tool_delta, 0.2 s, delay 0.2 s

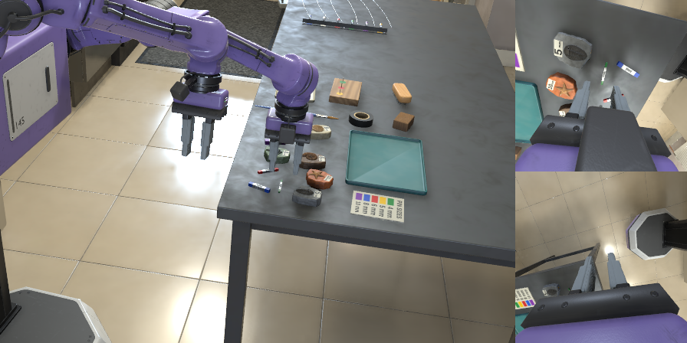R -67 650 1139, -4 98 -20, -97 0 23, 26. L 117 746 1268, 0 100 0, -99 0 14, 40. Camera 1641, 4 52 86, 100 -8 0

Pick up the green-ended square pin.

R495505501503502484500 L500499501500500500500
